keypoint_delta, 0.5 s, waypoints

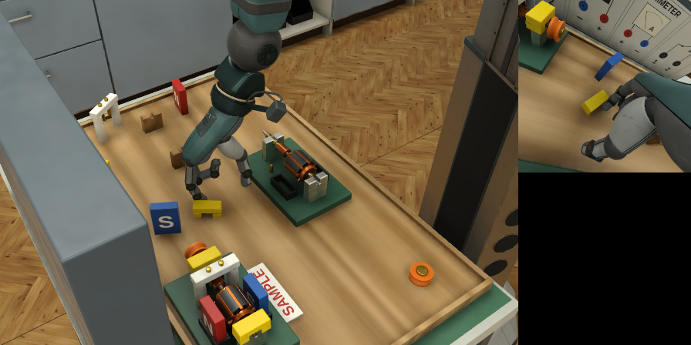R -64 626 628, 24 97 -6, -93 21 -29, 38, tips 15 11 124, 15 83 125, 6 44 74. Base. Camera 665, -1 69 73, 100 1 0

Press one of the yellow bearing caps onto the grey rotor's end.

R500474504486505469474495475t500500500i500500500m500500501 B500500500
